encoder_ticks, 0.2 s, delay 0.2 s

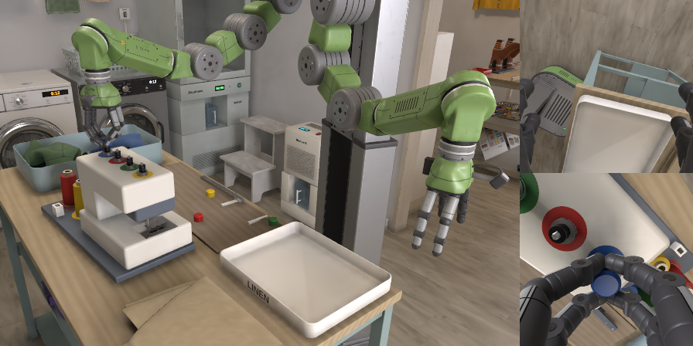R joints -20 52 1 59 122 145 164, 632 9 1044, 0 0 -100, 93 -37 0, 0, tips 19 -7 146, 18 5 146, -18 6 146, -18 -6 146. L joints 95 -20 72 62 118 150 -124, 47 587 997, 0 0 -100, 84 55 0, 126, tips 18 74 147, 18 -74 147, -18 -74 147, -18 74 147. Torso joints 809. Base. Camera 619 1168 1422, -31 -87 -39, -94 33 1
1816,2639,2057,2718,3440,3696,3918,0,19,-7,146,18,5,146,-18,6,146,-18,-6,146,3132,1815,2868,2753,3393,3756,639,126,18,74,147,18,-74,147,-18,-74,147,-18,74,147,809,0,0,2048

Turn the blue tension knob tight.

1816,2636,2071,2708,3436,3702,3812,15,18,-16,146,18,17,146,-18,16,147,-18,-15,147,3132,1815,2868,2753,3393,3755,639,126,18,74,147,18,-74,147,-18,-74,147,-18,74,147,809,0,0,2048
